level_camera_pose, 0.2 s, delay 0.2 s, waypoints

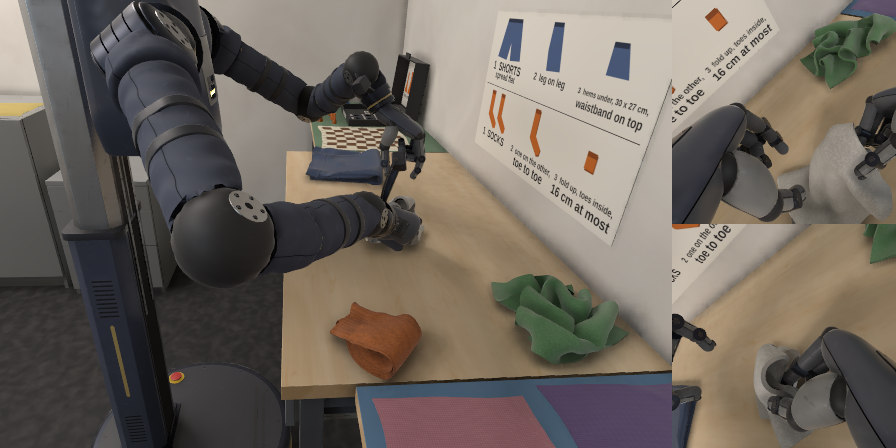R 126 378 818, -15 26 95, 90 44 2, 0, tips 15 36 125, 17 51 125, 6 45 62, -10 43 56, -22 42 51. L 149 312 884, -3 99 -13, -98 0 22, 22, tips 15 -21 124, 15 -73 125, 6 -43 74, -10 -41 65, -22 -39 59. Base. Camera 624, 2 45 89, 100 -4 0
R532595455485526595590544502000t500500500i500500500m500500500r500500500l500500500 L537578471497599487402500522022t500500500i500500500m500500500r500500500l500500500 B500500500

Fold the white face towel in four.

Rt504532485i506470484r500499500 L542577491505599487410510543023t500502500l500500499 B500500501
